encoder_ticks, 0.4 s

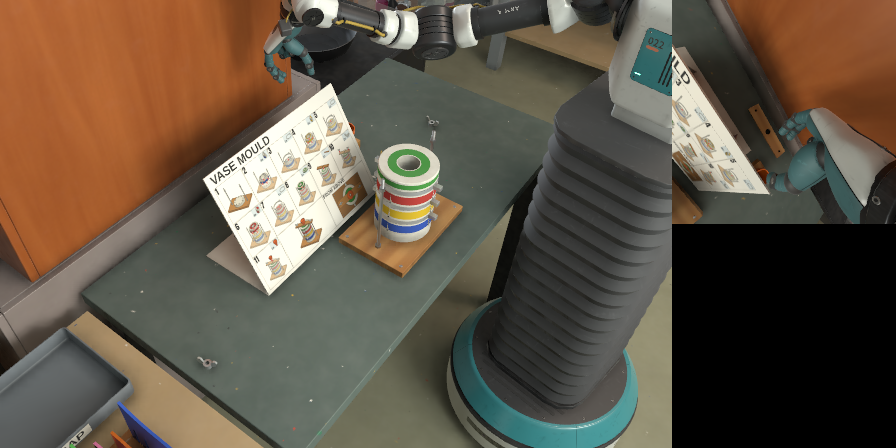R joints 43 52 67 24 -108 30, 402 -646 314, -31 24 -92, 46 -81 -37, 60, tips 14 10 124, 24 85 126, 7 84 125, -10 40 66, -21 39 60. Torso joints 444. Base. Camera 1218 333 1148, -48 -50 -72, -72 69 0
2535,2640,2807,2320,824,2384,60,14,10,124,24,85,126,7,84,125,-10,40,66,-21,39,60,444,0,0,2048

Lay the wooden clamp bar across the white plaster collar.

2545,2714,2602,2362,907,2442,60,15,10,124,24,85,126,7,85,125,-10,40,66,-21,39,60,444,0,0,2048
